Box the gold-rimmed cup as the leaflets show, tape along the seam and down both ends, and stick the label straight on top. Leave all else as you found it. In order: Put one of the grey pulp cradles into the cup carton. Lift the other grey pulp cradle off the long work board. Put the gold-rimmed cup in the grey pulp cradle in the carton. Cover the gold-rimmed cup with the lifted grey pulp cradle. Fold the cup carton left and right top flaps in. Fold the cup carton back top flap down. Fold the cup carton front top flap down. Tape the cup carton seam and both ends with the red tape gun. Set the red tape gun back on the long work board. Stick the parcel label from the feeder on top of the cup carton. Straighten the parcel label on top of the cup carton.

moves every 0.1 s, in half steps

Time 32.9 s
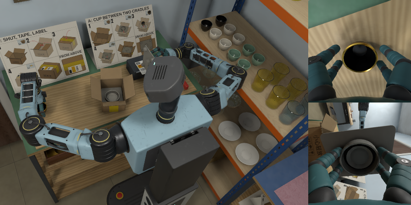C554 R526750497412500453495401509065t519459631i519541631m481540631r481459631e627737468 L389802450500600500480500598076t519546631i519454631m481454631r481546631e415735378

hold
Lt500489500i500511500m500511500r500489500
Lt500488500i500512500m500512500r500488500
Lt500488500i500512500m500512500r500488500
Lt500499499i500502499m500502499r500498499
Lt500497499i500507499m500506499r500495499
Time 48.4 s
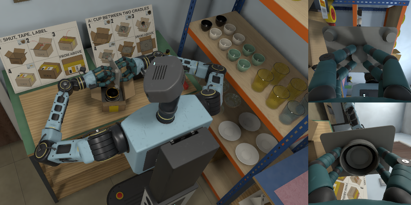C554 R485750475412500453494401510065t519459631i519540631m481540631r481459631e606745478 L477750471588500547499400501012t519514632i519486631m481486631r481515631e425763369

Rt500502500i500498500m500498500r500502500 Lr500495498
Rt500499500i500501500m500501500r500499500 Li500507497r500494498
Rt500497500i500503500m500503500r500497500
Rt500495500i500505500m500505500r500495500 Lt500494498i500508497m500507497
Rt500494500i500507500m500507500r500494500
Rt500495500i500505500r500496500
Rt500498500r500498500 Lt499495498i500506498m500505498r500495498
Lt499496498r500496498
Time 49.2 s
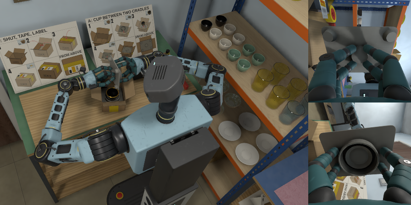C554 R485750475412500453494401510080t519451631i519548631m481548631r481452631e606745478 L477750471588500547499400501012t519514631i519486631m481486631r481514631e425763369

hold
hold
Lr500496499
R504500499
R516500505
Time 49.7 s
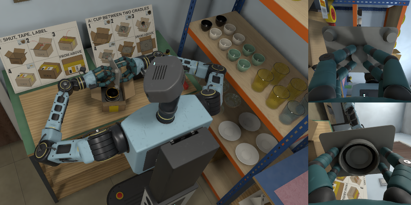C554 R485750475412500453494401510080t519451631i519548631m481548631r481452631e606745478 L477750471588500547499400501013t519514631i519486631m481486631r481515630e425763369

R532498514
R548498524
R564498531
R585498545
R608498556 L501498497497500503500
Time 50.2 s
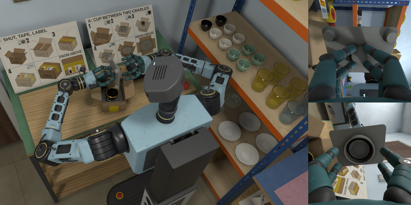C554 R496750481412500453494401510080t519451631i519548631m481548631r481452631e613744475 L477750471588500547499400501013t519514631i519486631m481486631r481515631e425763369

R624498565 L504500501469498515500
R629498568 L506504506438494528500
R613498556 L506506511412486539500
R587498544 L502508512398476548500t500495499i500507498m500506498r500494498
R553500526 L500508513394466554500i500508497m500507497
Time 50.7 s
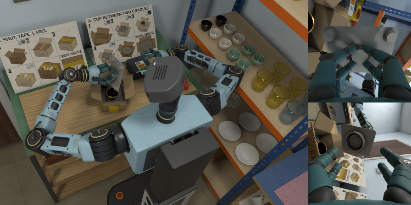C554 R518750493412501453494401510080t519451631i519548631m481548631r481452631e624739470 L479753472581540543518413547013t519514631i519486631m481486631r481514630e419750374

R528500514 L501508515395454557500t500494498m500508497
L501508516401444562500
L503508516408436565500r500493497
L506508517416430569500
L508510516424428573500
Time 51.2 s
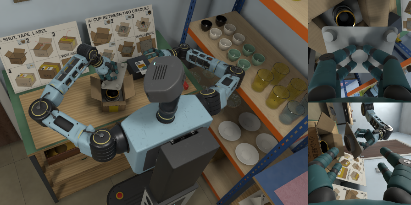C554 R520750494412500453494401510080t519451631i519548631m481548631r481452631e625738469 L479756475540589522514470594012t519514631i519486631m481486630r481514630e421729395

L509520514434428573500
L508534512446434570500
L506560506465452552500
L505580502
L501582497
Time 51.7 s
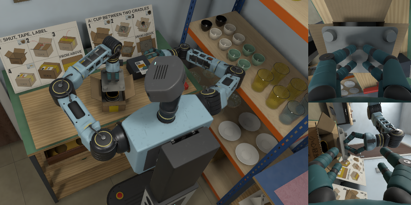C554 R521750494412500453495401510080t519451631i519548631m481548631r481452631e625738469 L479767477501600501485499599012t519514631i519486631m481486630r481514630e436719413

R498498494500500500500 L501568496t499496499i500507498m500506498r500496499
L501544496i500506498m500505498r500497499
hold
L501508497
R499498498
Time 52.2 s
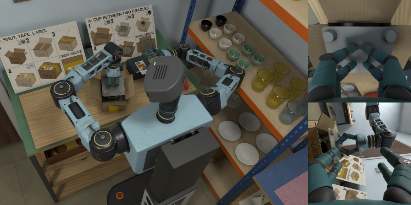C554 R521750494412500453495401510080t519451631i519548631m481548631r481452631e626738469 L479774477500600500484500599013t519514631i519486631m481486630r481514630e436723413

hold
hold
hold
hold
R498498494 L499498496
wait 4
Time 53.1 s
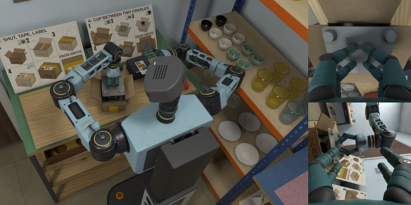C554 R520750494412500453495401510080t519451631i519548631m481548631r481452631e626738469 L479774477500600500484500599013t519514631i519486631m481486630r481514630e436723413

Rt500511500i500488500m500488500r500512500 L499508496
L499518496499498503500
Rt500511500i500488500m500488500r500512500 L499534496
Rt500511500i500488500m500488500r500512500 L499544496
Rt500512500i500488500m500488500r500512500 L499542496501500502500
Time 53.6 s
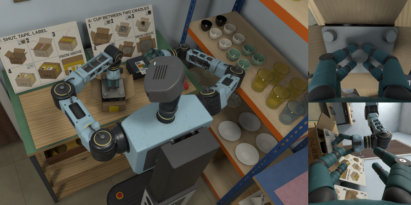C554 R520750494412500453495401510054t519465632i519535631m481535631r481465631e626738469 L479778477499600500484500599013t519514631i519486631m481486630r481514630e437724413

Rt500512500i500488500m500488500r500512500 L499532496
Rt500512500i500488500m500488500r500512500 L499518496
Rt500504499i500495499m500495499r500505499
Rt500505500i500496500m500496500r500504500 L499502496500500500500
Rt500503499i500496499m500496499r500503499
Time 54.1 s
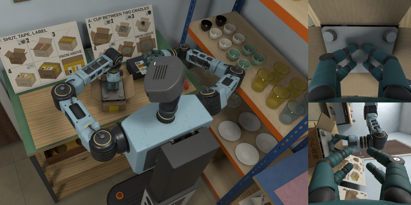C554 R520750494412500453495401510027t519478631i519522631m481522631r481478631e626738469 L479783477498600500484500599013t519514631i519486631m481486630r481514630e437726413

Rt500507498i500491498m500491498r500508498 L499500498
Rt500502500i500498500m500498500r500502500
Rt500504499i500495499m500495499r500506499
Rt500497501i500503501m500503501r500498501
Rm500502501 L501502496
Rt500497501 L501508496
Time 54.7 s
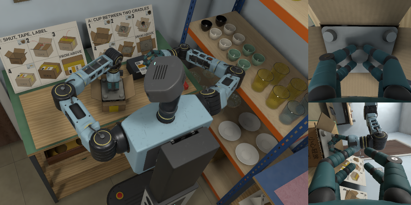C554 R520750494412500453495401510019t519482631i519517631m481518631r481482630e626738469 L479783477498600500484500599013t519514631i519486631m481486630r481514630e437726414

L499512496
L499512498
L499512498
L499512498
L499514498
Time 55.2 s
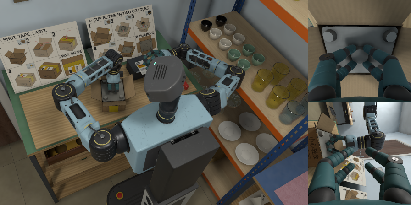C554 R520750494412500453495401510022t519481631i519519631m481519631r481481631e626738469 L479785477498600500484500599013t519514631i519486631m481486630r481514630e437728414

L501514497
L501514496
L501514496
L499514496
L499512498
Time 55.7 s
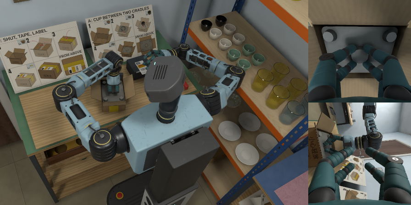C554 R520750494412500453495401510022t519481631i519519631m481519631r481481631e626738469 L479789477498600500484500599013t519514631i519486631m481486630r481514630e437729414

L499512498
L499512498
L499514498
L499514498
L499498498t500495498i500507497r500495498
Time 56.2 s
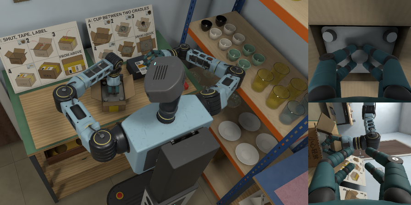C554 R520750493412500453495401510022t519481631i519519631m481519631r481481631e625738469 L479790477498600500484500599012t519514631i519486631m481486630r481514630e437730414

hold
hold
hold
hold
hold
R492498501515500501500 Lt500498499i500504499m500503499r500498499
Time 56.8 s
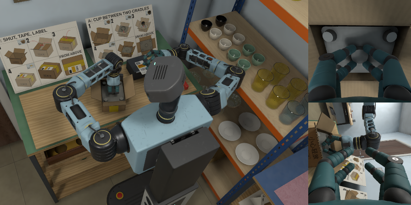C554 R520750494412500453495401510022t519481631i519519631m481519631r481481631e626738469 L479790477498600500484500599012t519514631i519486631m481486630r481514630e437730414

R483498506533500503500 Lt500499500i500499500m500499500r500499500
R467496514562498508500 Lt500502500i500498500m500498500r500502500
R454496520586496510500 L499498496t500503500i500497500m500497500r500503500
R445496525606492512500 L499490496r500503500
R440498529615488513500 L499478496t500502500i500498500m500498500
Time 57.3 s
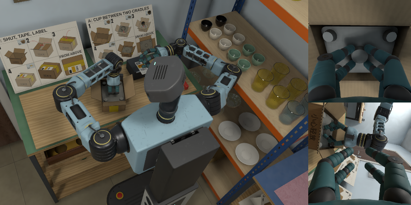C554 R514750497412515454500405469022t519481631i519519631m481519631r481481631e621738473 L479790477498600500484500599018t519517631i519483631m481483630r481517630e437729414

R438498530617482513500 L501458496t500502500i500499500m500499500
R438500530616474511500 L502440493m500499500
R438502530615468509500 L501416485t499501500r500501501
R438506530615462507500 L502398476499506498500i500499500m500499501
R438508528611456504500 L504406456502528493500
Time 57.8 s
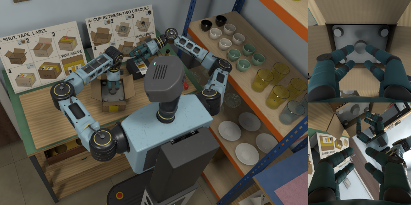C554 R502751504418542461519455412022t519481631i519519631m481519631r481481631e608737479 L479777476498600500484500599021t519519631i519482631m481482631r481518631e436724413

R436512529611452502500 L506426439504556486500
R436516529608446499500 L507454421507582478500m500499500
R436520529605442498500 L507472411512598473500
R436522529602436494500 L509484404516608471500
R438524528599432493500 L510490399520610472500
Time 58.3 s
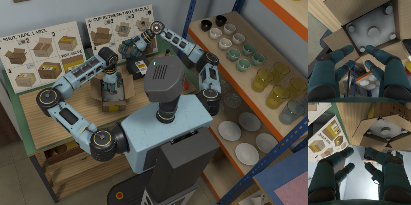C554 R490755510430566472553521418022t519481631i519519631m481519631r481481631e591733484 L481767462513599504534492594022t518519631i519481631m481481631r481519631e425724402

R438528528595426488500 L510492399524610473500
R438530528590420486500 L512494399529610473500
R438532528585416481500 L512494401535610473500
R440538527579416479500 L512500405538604476500
R448548522567426481500 L510516418533584480500
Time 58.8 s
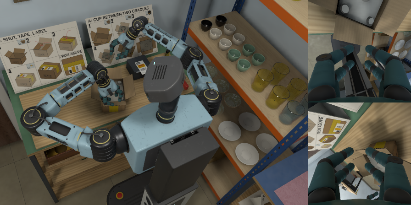C554 R478762517449585485586548480022t519481631i519519631m481519631r481481631e569727484 L483766443534594507584467543022t518519631i519481631m481481631r481519631e416729383

R461560516552442484500 L508536436525562485500
R477562508533462491500 L507546459514536491500
R491556503 L505544479507518495500
R500538500 L505530490
hold
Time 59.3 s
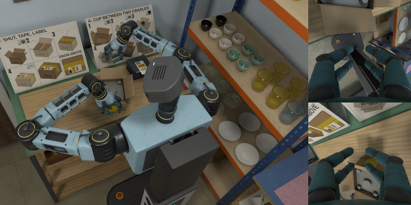C554 R472772519458591493589542514022t519481631i519519631m481519631r481481631e559728481 L484773435542591507589458515022t518519631i519481631m481481631r481519631e414734372

R504508499 L503506497
hold
hold
hold
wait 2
R506498498 L504500499
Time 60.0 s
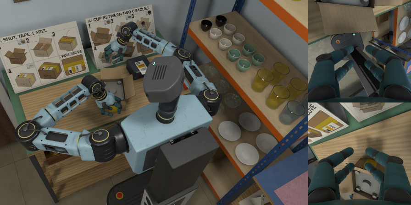C554 R472774519458591493589542515022t519481631i519519631m481519631r481481631e560728481 L485774435542591507589457514022t518519631i519481631m481481631r481519631e413734372

L504500501
hold
hold
R504498499
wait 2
R503506497 L504506499
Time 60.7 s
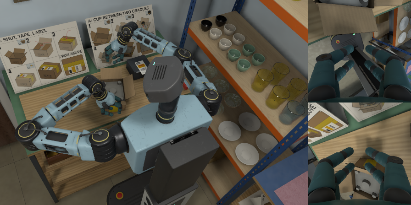C554 R473774519458591493589542515022t519481631i519519631m481519631r481481631e560728481 L485774435542591507589457514022t518519631i519481631m481481631r481519631e414734373

R501518496 L504518501
R500534494500498500500 L504534501500498500500
R497546491 L506546504500496500500
R500540481 L503540514
R504524469500498500500 L501524527
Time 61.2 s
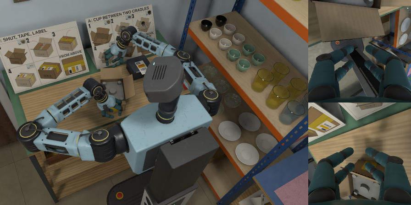C554 R472781518458591493589542516022t519481631i519519631m481519631r481481631e560731480 L485781436542590507589457516022t518519631i519481631m481481631r481519631e414737373

R508502457 L495502540e507498532
R511488445 L494486551
R513478440 L492476556
R514476436 L491474560
R515480433m500501500e536490511 L490478563
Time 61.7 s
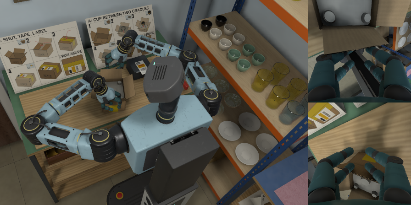C554 R474778507458591493589542516022t519481631i519519631m481519631r481481631e568732483 L484778447542591507589457516022t518519631i519481631m481481631r481519631e416736380

R514486432 L490484563500498500500
R514496432 L490496563
R513506434r500500501 L490506563
R512516437 L491518558
R511526441 L491526554
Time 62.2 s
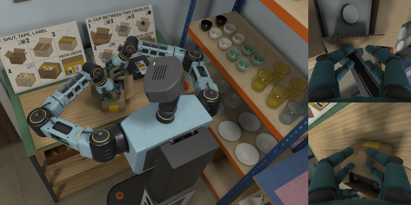C554 R476778496458591493589542516022t519481631i519519631m481519631r481481631e574731484 L482778458542590507589457517021t518519631i519481631m481481631r481519631e419736389

R510530454 L493530541i500500501
R507528470r500500499 L496528527i500499501
R504520486 L498520513i500498501
Li500497501
Rm500503501 Li500496501
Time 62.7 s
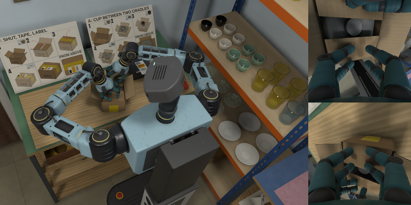C554 R477783490458591492589542516022t519481631i519519631m481517630r481481631e576733484 L480783464542591508589457517019t518519631i519483630m481481631r481519631e421738392

hold
R501500497m500504501 Li500495502
hold
R501498497t500494500i500506500m500511501r500494500 Lt500506500i500488501m500495500r500506500
R502488499t500482500i500518500m500526500r500482500 L501490497t500518500i500474500m500483500r500518500
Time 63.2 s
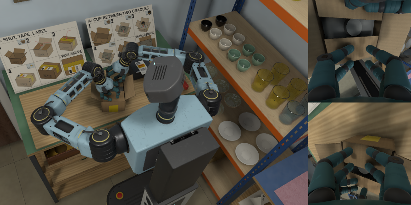C554 R477783490458591492589542516028t519478631i519522631m481521631r481478631e576734484 L481783464542591508589457517026t518522631i519480631m481478631r481521631e421738392

R503476501t500472500i500528500m500541498r500472500 L501478496t500529500i500458497m500472500r500529500
R502456506m500541496r500477500 L502458495t500525500i500456495m500474500r500526500
R508440506m500533495 L502444495498498501500i500464492
R532440506m500520495 L499444498495486504500i500477493
R563452504501500497500m500505499 L494450502491468505500i500493498
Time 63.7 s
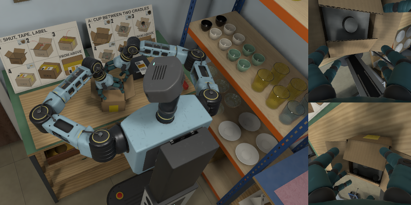C554 R479775491458591493589542516078t519452631i519547631m481564627r481453631e577730485 L480775463541591508589458519101t518550631i519433626m481451631r481549632e421735393

R596468501m500492502 L493464505486444509500i500506503
R620482499501500496500m500484504 L492476507481424513500i500516506
R634490496500500494500m500485503 L490486508476410517500i500517505
R640496496 L489490510474404517500
R640498496500498494500m500495501 L487492513474402517500
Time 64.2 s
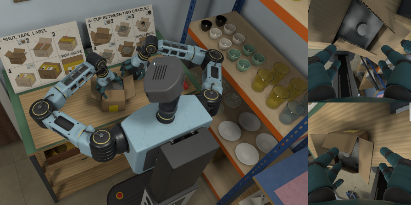C554 R500771492460592494590540516079t519452631i519548631m481551630r481452631e598729484 L478771465528595513571471564087t518550631i519447631m481450631r481550631e421730395

R632502497500498494500 L486494513475400519500
R606508495 L486494515475400519500
R575514495 L486496513475400519500i500501500e527470541
R546516497 L488496515475402519500
R527516497 L486498515477406519500
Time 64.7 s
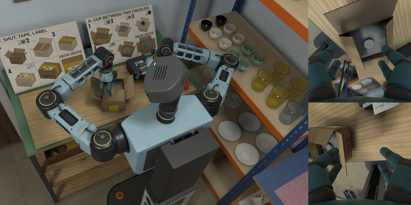C554 R521773491462592494591538517079t519452631i519548631m481549631r481452631e615728478 L475770468506600506510494599085t518550631i519450631m481450631r481550631e426725402

R516516499 L486500520482426515500
R510518499499500498500 L483504525489452510500
R508520497 L484510527496474506500
R503520497 L486516528
R503520497 L489524523500496500500
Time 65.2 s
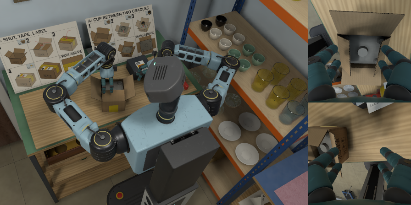C554 R522776491463593493591537517079t519452631i519548631m481548631r481452631e617729477 L472772474500600500482500598084t518550631i519450631m481450631r481550631e431723408

R501522497 L493534517
R501526497 L496542508
R501530497 L499548503
R497540497e494506502 L500552500
R490544495 L499552498
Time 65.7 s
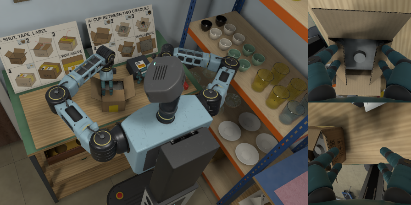C554 R522783491463593493591537517079t519452631i519548631m481548631r481452631e617731476 L471780476500600499482501598085t518551631i519450631m481450631r481550631e432727409

R475530494 L499544498
R461508490 L499534496t500499500
R447488489 L499524496
R440476487
R436474486
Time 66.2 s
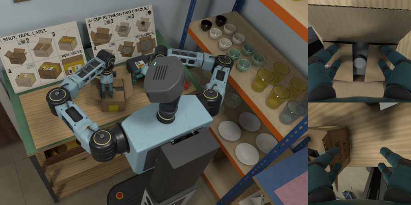C554 R514783490463593493591537517079t519453631i519548631m481548631r481452631e611732479 L471785476500600500482500598083t518549631i519450631m481450631r481550631e432729409

R433476485 Lr500500499
R433484485 L499504498
R432494486 Lt501501500
R433508485
R436520486t500497499
